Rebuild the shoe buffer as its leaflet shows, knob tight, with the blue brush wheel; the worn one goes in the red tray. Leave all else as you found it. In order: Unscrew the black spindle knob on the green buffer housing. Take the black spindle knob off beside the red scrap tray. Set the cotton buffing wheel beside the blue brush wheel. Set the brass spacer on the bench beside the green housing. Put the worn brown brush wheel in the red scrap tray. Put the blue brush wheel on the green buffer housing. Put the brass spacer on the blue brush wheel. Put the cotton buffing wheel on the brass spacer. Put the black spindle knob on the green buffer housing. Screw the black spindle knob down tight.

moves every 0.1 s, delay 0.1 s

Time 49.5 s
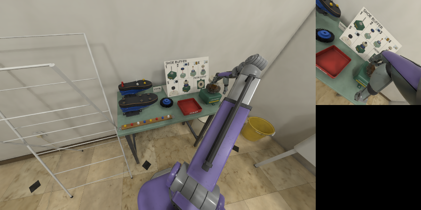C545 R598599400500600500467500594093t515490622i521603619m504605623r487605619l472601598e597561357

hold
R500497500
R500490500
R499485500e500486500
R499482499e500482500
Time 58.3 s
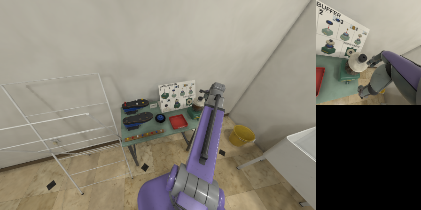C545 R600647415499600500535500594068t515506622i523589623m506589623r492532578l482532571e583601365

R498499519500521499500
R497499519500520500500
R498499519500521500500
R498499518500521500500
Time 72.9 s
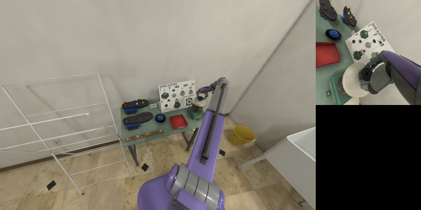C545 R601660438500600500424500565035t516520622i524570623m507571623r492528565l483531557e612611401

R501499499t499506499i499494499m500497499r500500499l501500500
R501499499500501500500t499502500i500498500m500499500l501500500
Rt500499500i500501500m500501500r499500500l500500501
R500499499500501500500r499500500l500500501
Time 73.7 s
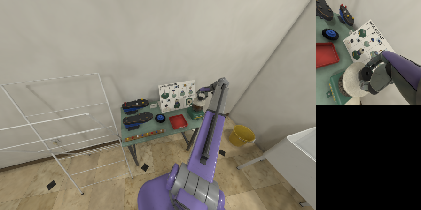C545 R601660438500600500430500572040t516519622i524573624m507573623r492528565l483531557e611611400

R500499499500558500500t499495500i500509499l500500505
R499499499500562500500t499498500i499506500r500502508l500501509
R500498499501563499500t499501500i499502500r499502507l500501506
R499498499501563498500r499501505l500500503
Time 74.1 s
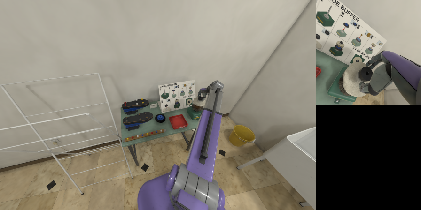C545 R601660438499600499488501599052t515514622i524581623m507580623r492529570l483531562e597611389

R499498499501562498500i500499500r500501503l500500502
R499498500501562499500r500501503l500501502
R500498500500562499500r500501503l500501505
R500498500500562498500
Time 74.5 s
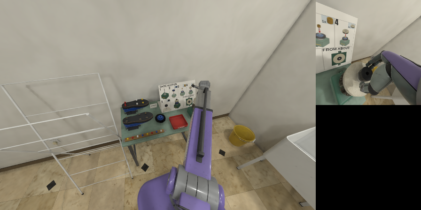C545 R601660438498600500573501568050t515515622i524580623m507580623r492531577l482532567e578611391

R500499500499562498500
R500499500499564499500
R500499499499564499500
R500499499499563499500
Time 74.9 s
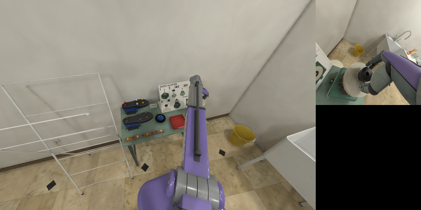C545 R601660438499600501600501502050t515515622i524580623m507580623r491531578l482532570e569611408

R499499499498562500500
R500500499499559500500
R501500500500538500500
R501500499500517500500
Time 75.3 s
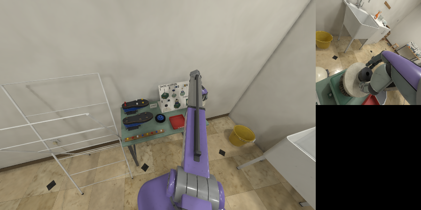C545 R602660437501600502564501423050t515515622i524580623m507580623r491531578l482532570e573611429

hold
hold
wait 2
R500498499t500501500i500501500m500498500
Rt500504500i500497500m500495500
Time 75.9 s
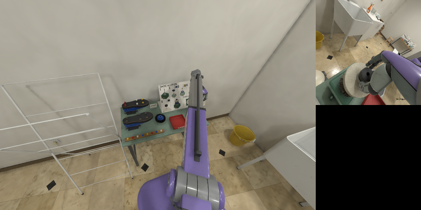C545 R602660437500600501558501419050t515515622i524580623m507580623r491531578l482532570e576611433

Rt500508500i500493500m500495500
Rt500508500i500491500m500495500
R500499499499499500500t500497500i500496500m500495500
R500498499i500496500
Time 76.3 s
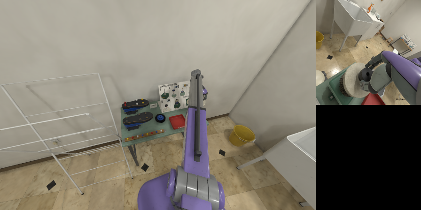C545 R602660438500600501558501419040t515520622i524574623m507574623r491531578l482532570e576611433

R500498499499496500500t500509498i499494499m499496499r500500498
R499498499500491500500t502524494i499487498m499490497r500499496l501500497
R499499499500472500500t503535488i498482496m499484494l501499496
R500498499500453500500t503534487i498481495m500484493r500499496
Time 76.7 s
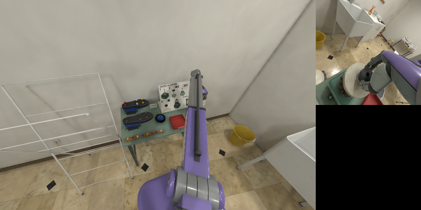C545 R602660438500600500563500422035t516520622i523570623m506571623r491531577l482532569e575611432

R500498499500441500500t502532488m500484494r500499496l501499496
R500498499500438500500t501527491i498485496m500487495r500499496l501500496
R500498499501437500500t500522493i499488497m500490497r500499496l501500496
R500498499501437499500t500517495i499490498m500492498r500499496l501500496
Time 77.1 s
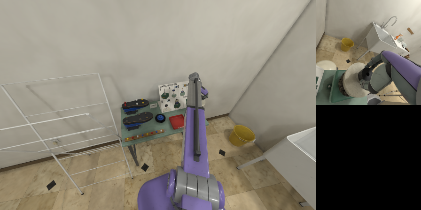C545 R602660438499600500596501471033t516521622i524569623m506570622r492530573l483531564e569611415

R499498498501438499500t499513497i499493499m500495499r500499496l501500496
R500498498501438500500t499511498i499494499m500495499r500499496
R500499498501437500500t499510498m500496499r500499496l500500498
R500499499502437500500t499509498m500495498r500500496
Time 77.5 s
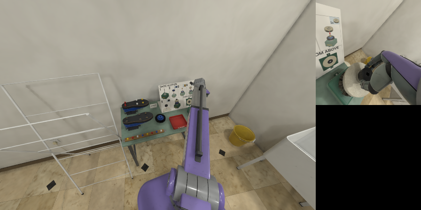C545 R601660438500600498580501560035t516521622i524570623m507571623r492528568l484531558e574611395

R500499499502437501500t499510498m499494498l500500499
R501498499501438501500t499513497i499491499m499493498
R501498499501438501500t499516496i499489498m499491498r500501497
R501498499501437501500t499517496
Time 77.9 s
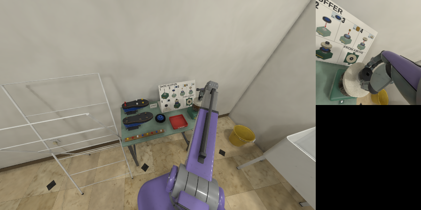C545 R601660438500600499509501600035t516521622i524570623m506571623r492528566l483531557e591611388

R501499499501437501500t499516496i498490498m500492498
R501499499501440501500t499514497i498492499m500493498
R501498499500460502500t498513497m500494498
Rt498512497
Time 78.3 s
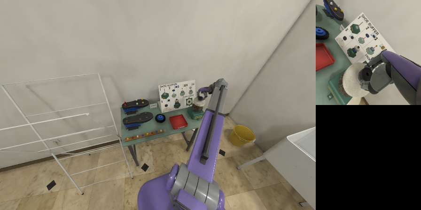C545 R601660438501600500434501575035t516521622i524570623m506570623r492529564l483531556e609611398

Rt497510498i499493499m500496499
Rt497508498i499494499l500500501
R501499500500500500500t497507499i500495499m500497499r499501499l500500502
Rt499504499i500497499m500498499l500500501
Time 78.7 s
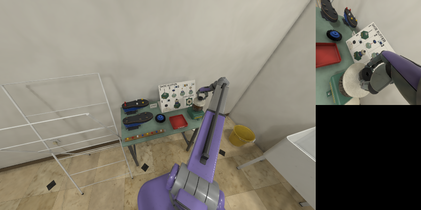C545 R601659438500600500423500564035t516520622i524570623m506571623r492529564l483531556e612611401

Rt501500500i500499500m500499500r500499500l501500500
R501499500500501500500t500499500i499500500m500501500r500499500l501500499
Ri499501500
R501500499500503500500t499499500m500501500
R500499499500506500500i500501500m500501500
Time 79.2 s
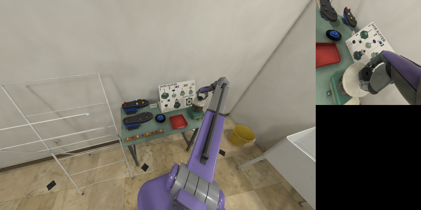C545 R601659438500600500423500564039t517519622i524572623m506573623r492528565l483531556e612611401

R500499499500519500500t500495500i500504500m500505500l500500501
R500499500500538500500t499494500i500510500m500508500r500501505l500499505
R500499499500554500500t499496500m500506500r500501506l499500507
R499499499500561499500t499499500i500504500l499501511
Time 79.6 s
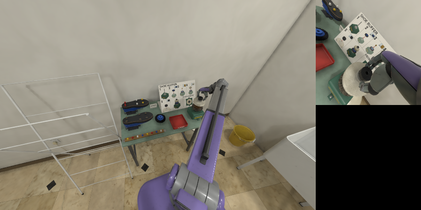C545 R601660438499600499450501586050t516514622i524579623m506579623r492529568l483530558e608611396

R499499499501562499500t500501500r500501503
R499498499501562499500t500501500i500498500r500501503l500501505
R500498499501562498500r499501503
R500498500501563498500r499501503l500501502
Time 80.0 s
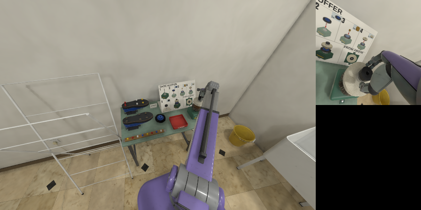C545 R601660438498600499530502595051t515514622i524581623m506580623r492530574l482531567e590611388

R500498500500562498500r499501503l500501502
R500498500500563498500r500501503l501501502
R500498500500563498500
R500499500500562498500l501500501
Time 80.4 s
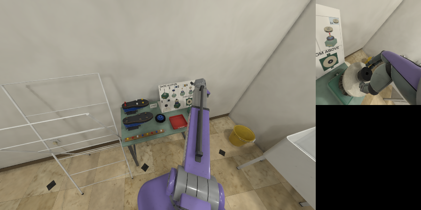C545 R601660438499600500591501542051t515515622i524580623m506580623r491531577l482532569e573611396

R500499499499563499500l500500501
R500499499499563500500l500500501
R499499500499563500500
R499499500499563500500
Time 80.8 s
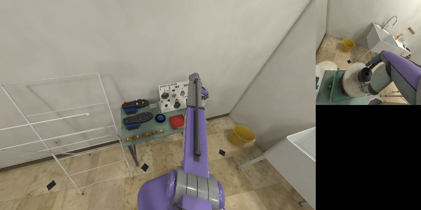C545 R602660438499600502596501471051t515515622i524580623m506580623r491532578l482532570e569611417

R500500499499550500500
R501500499499527500500
hold
hold
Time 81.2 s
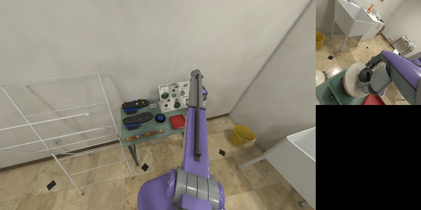C545 R602660438501600502559501419051t515515622i524580623m506580623r491532578l482532570e576611432

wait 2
Rt500501500i500504500m500497500
R500498499t500505500i500500499m500494500
Rt500508500i500496500
Rt500509500i500492500m500494500
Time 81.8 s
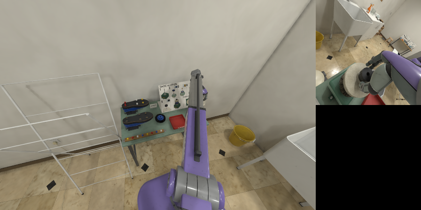C545 R602660438501600501558500419049t515516622i524582623m506578623r491532578l482532570e576611433

R500499499500499500500t500496500i500495500m500495500
R500499498i500496500
R499498498499496500500t500500499i500497499m500498499
R499498499499490500500t501516497i499491499m500492498r500499498l501500499
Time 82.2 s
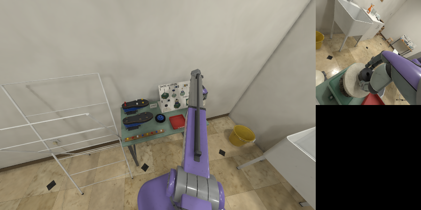C545 R602660437501600501559500419042t515517622i524575623m506572624r491532578l482532570e576611433

R499498500499472500500t502532490i498484497m500485494r500499496l501499496
R500499500500453500500t504541483i498479495m499478491l502499496
R500498499500441500500t503532488i499484496m499482493r500499496l502499496
R500498499501438500500t501526491i499487497m499485494r500499496l502500496
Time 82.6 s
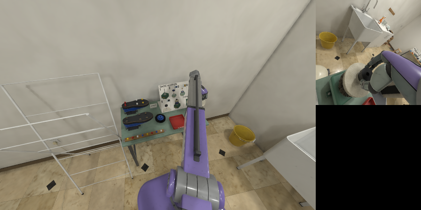C545 R601660438500600500577500436034t516522622i523570623m506571623r492531576l482532568e571611426

R500498499501438500500t501525491i498488497m500487495r500499496l501499496
R500499499501438500500t500522493i498490498m501489496r500499496l501499496
R500499499501438500500t499518495i499493499m501491497r500499496l500499496
R500498499501438500500t499515496i499494499m500492498r500499496
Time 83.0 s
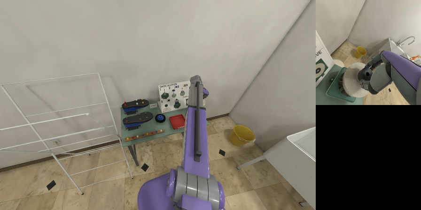C545 R601660438499600499599501512034t516521622i523570623m505570623r492530572l484530562e569611404

R500498499501438500500t498513497m500493498r500499496
R500499499502438500500t498511497i499494499r500499496l500501499
R500499499502438501500t498513497i500493499m500491497r500500496l501501499
R500499499501438501500t499517496i500492499m500490497
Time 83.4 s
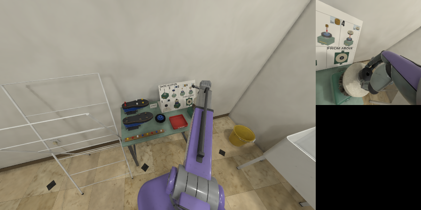C545 R601660438500600498549501587035t516521622i523570623m506571623r492528567l483530558e582611389

R501498499501438501500t499519495i499490498m500488496r500500497l500501499
R501498499501437501500r500500497
R500499499500437502500i499491498m500489496
R500498499500441502500t499518495
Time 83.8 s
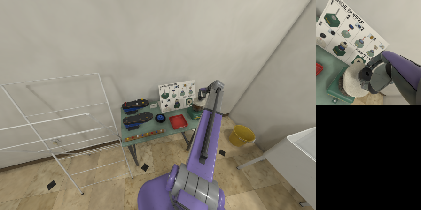C545 R601659438501600500469501595034t516521622i524570623m506571623r492528565l483531556e601611391

R501498499500461502500
R501498500500481501500t500520494m499488496
hold
hold
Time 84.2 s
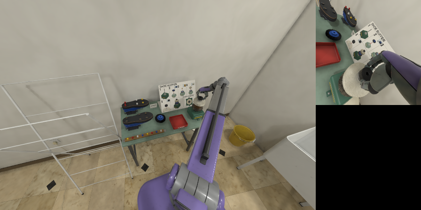C545 R601659438500600500423500564034t516521622i524570623m506571623r492528564l483531556e612611401

hold
R500499500500501501500t499510497i499495499m500494498
Rt500499500i500499500m501500500r500500501
R500499500500501500500i500501500m500501500r500500501
R501499499500501500500m500501500r500500499
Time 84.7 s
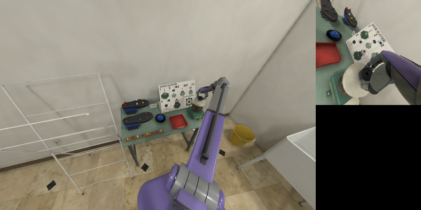C545 R601659438500600500423500564036t516520622i524570623m506572623r492528564l483531556e612611401

R500499499500504500500t499500500i500501500r500500499
R500499499500511500500t500499500i500501500m500501500r499500500
R500499500500529500500t500495500i500505500m500506500r500500501l500500501
R500499499500548500500t499494500i499508500m500507500r500500505l500499505
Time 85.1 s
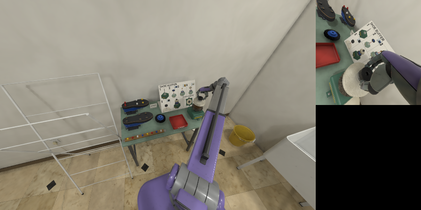C545 R601659438500600500427500568039t516519622i525573623m506573623r492528565l483531556e611611400

R500499499500559500500t499497500i499507500r500502509l500500509
R499499499500562499500i499503500l500501510
R500498499501563499500r499501505
R499498499501562499500r499501503l499501504
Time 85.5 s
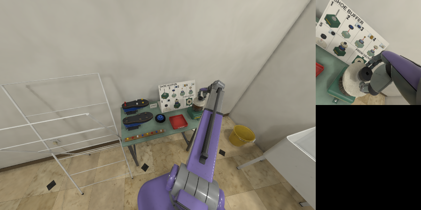C545 R601660438499600499479501598050t516515622i524580623m506580623r492529572l483531563e597611389

R499498500501561499500r499501503
R499498500500562498500l500501502
R500498500500563498500l500501502
R500498500500563498500
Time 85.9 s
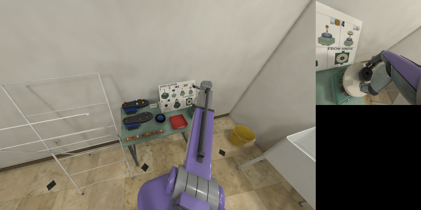C545 R601660438498600499565502576050t515515622i523580623m506580623r491531577l482532568e578611391

R501499500500563498500
R500499499499563499500
R500499499499564499500
R500498499498563499500
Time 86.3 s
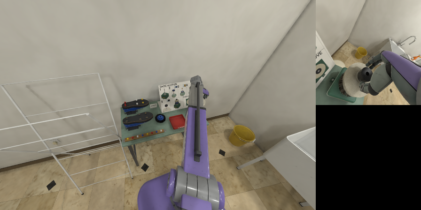C545 R601660438499600501600501502050t515515622i523580623m506580623r491531578l481533569e569611408

R500499500498562500500
R500500499500557500500
R501501499500538500500
R500500499499517500500
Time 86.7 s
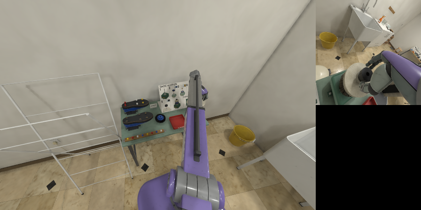C545 R602659438500600501576501435050t515515622i523580623m506580623r491531578l481533569e574611429

R500499499
hold
hold
hold
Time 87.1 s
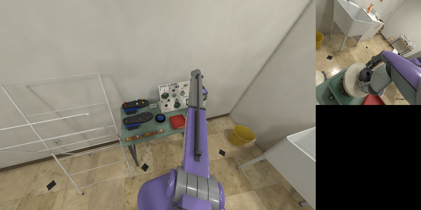C545 R602660438501600501558500419050t515515622i523580623m506580623r491531578l481533569e576611433

Rt500501500i500497500m500498500l501500502
R500498499t500504500i500494500m500495500
Rt500508500
R500498498500499500500t499503500i500495500m500495500
Rt499497500i500496500m500495500
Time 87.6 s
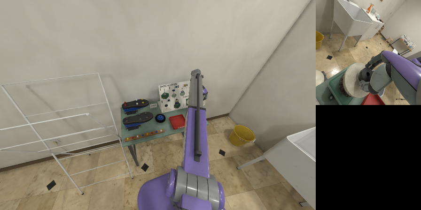C545 R602660438500600501558500419041t516519622i523574623m506576623r491531578l482532570e576611433

R500499498500499500500t500501499i500499500m500498499l501500500
R500498499500497500500t501516496i499494499m500493498r501499496l501499498
R499498499499491500500t503533490i499485497m500485495l501499496
R500498499499472500500t504540484i498479495m499480493r500499496l501499496
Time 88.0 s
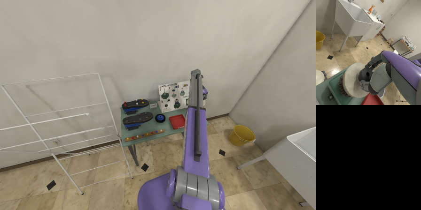C545 R602660437500600501560500420037t515519621i523571623m506572622r491531578l482532570e576611433

R500498499500453500500r500499496l502499496
R500498499500441500500i498479494m500480492r500499496l502500496
R500498499500438500500t502534487i498482496m501483494r500499496l501500496
R500498499501437500500t501528491i498486497m501487496r500499496l501499496
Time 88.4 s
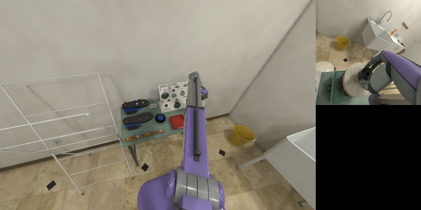C545 R601659438499600499595500470033t516522622i524570623m505570622r492530573l484531563e569611421

R500498499501437500500t500522494i498489498m500490497r500499496l500499496
R500499499501437500500t499516496i498492499m500493498r500499496
R500499499501437500500t499511497i499494499m500495498r500499496
R500499499502438500500t498508498i499496499m500496499r500500496l500501499
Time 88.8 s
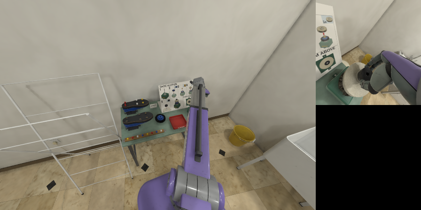C545 R601659438500600498586501552035t516521622i524571623m506570623r492528568l483530559e571611399

R500499499502438501500t498507498m500497499
R500499499502438501500t498511498i499493499m500494499
R500499499501438501500t499517495i499489498m500491497r500501498
R500498499501438501500t500526492i498485497m500486495
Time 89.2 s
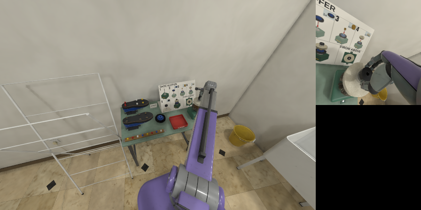C545 R601659438501600499520501598035t516521622i524571623m506571623r492529566l483531557e586611388

R500498499501437501500r500500497
R500498499501438502500t500524492
R500498499500441502500t500523493i498487497m500488496l501500500
R501498500500461502500t500522493
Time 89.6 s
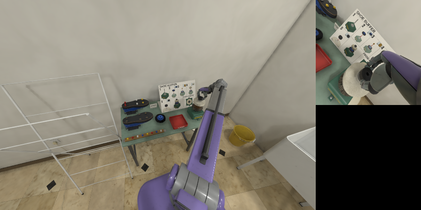C545 R601659438501600500441501581034t516522622i524570623m506570622r492529565l483531557e605610394

R501498500500482501500t500521494i498488498m500489497
Rt499520494i498489498m500490497
Rt499519495
Rt499517496i498490498m501491497
R500499500t499509498i499495499m500495499r500500499
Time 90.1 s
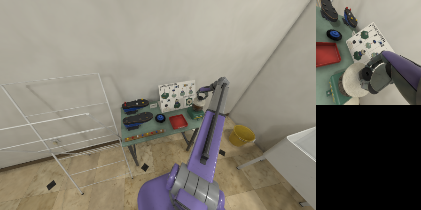C545 R601659438500600500423500563035t516521622i524571623m506571623r492529564l483531557e612610401

Rt500501500i501500500m499500500r500500501l500500501
Rt500499500i500501500m500501500r499500500l499500500
R500499500500501500500m500501500r500500499l501500500
R500499500500503500500i499501500m500501500r500500499l501500500
R500499499500506500500t500499500i500501500m500501500l501500500
R500499499500519500500t500495500i500505500m500505500r500500501l500500501
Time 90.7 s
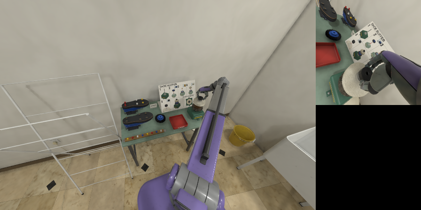C545 R601659438500600500424500565038t517519622i524573623m506572623r492529564l483531556e612610401

R500500499500539500500t499493500i500507500m500507500r499501505l500500505
R499499499500554500500t499496500m501506500r499501506l500499507
R499499499500561500500t499499500l499501507
R500498499501562499500t499501500r500501503l500501505
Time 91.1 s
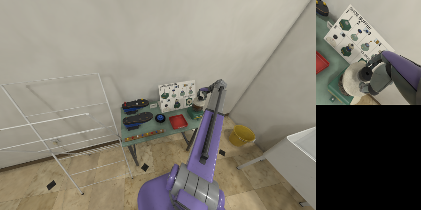C545 R601659438500600499468501595051t516514622i524580623m506579623r492529570l483530562e604611393

R500498499501563499500r500501503
R500498499501562499500r500501503l500501502
R499498500501562499500r500501503l500501502
R500498500500563498500r500501503l500501502
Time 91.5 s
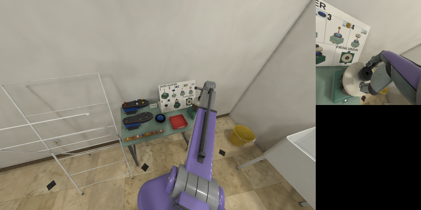C545 R601659438498600499539502592050t515515622i524580623m506580623r492530574l482531565e585611388

R500498500500563498500r500501503l500501505
R500498500500563498500
R500499500499563498500
R500499499499563499500
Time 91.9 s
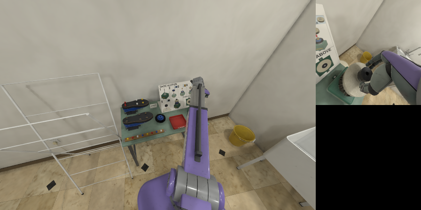C545 R601659438499600501597501523050t515515622i524580623m507580623r492532578l482532570e571611400

R500499499499563499500
R500499499499562500500
R500499500499562500500
R501500499499549500500
